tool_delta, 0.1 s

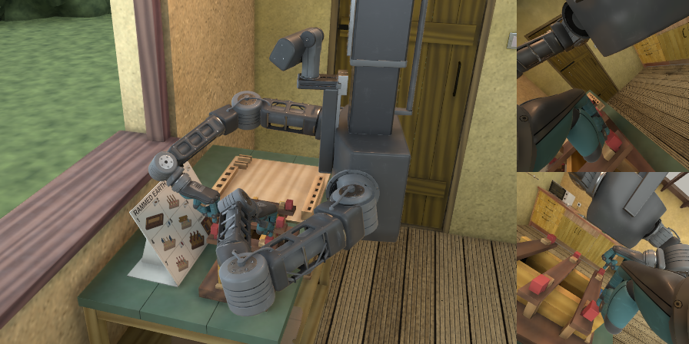R -130 871 1361, 23 97 -6, 92 -24 -30, 0, tips 21 44 80, 17 46 124, 6 44 74, -10 40 67. L 39 888 1316, 14 97 21, -53 25 -81, 0, tips 21 -43 80, 18 -44 123, 6 -43 75, -10 -40 66. Base. Camera 1104, 0 46 89, 100 0 0

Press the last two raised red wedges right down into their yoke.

R500500502500500500500t500500500i500501500m500500501r500500500 L500500500500500500500t500499499i500500500m500500500r500500500 B500500500
